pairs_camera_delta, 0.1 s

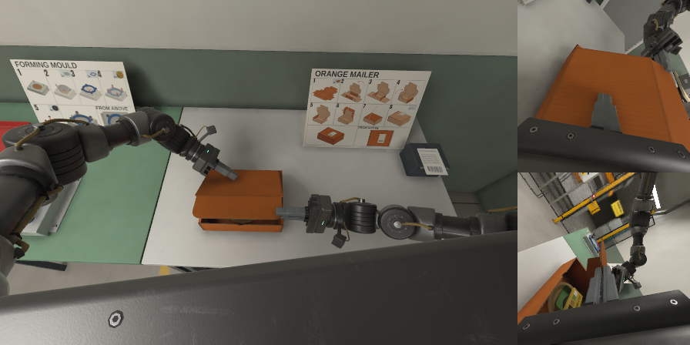R 57 106 602, -100 -5 3, 1 -70 -71, 2. L -81 9 732, 81 53 26, -3 48 -88, 0. Base. Head -7 60. Camera 791, 0 -50 -87

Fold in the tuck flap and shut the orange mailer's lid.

R: position x=+0 y=+15 z=+14 rotation rx=+15.5 ry=+0.7 rz=+0.2 grip=-2 | L: position x=-1 y=+3 z=+1 rotation rx=+1.5 ry=+0.0 rz=+0.0 grip=+2 | base forward=+0 left=+0 turn_left=+0.0 | head pan=-0.1 tilt=-0.1
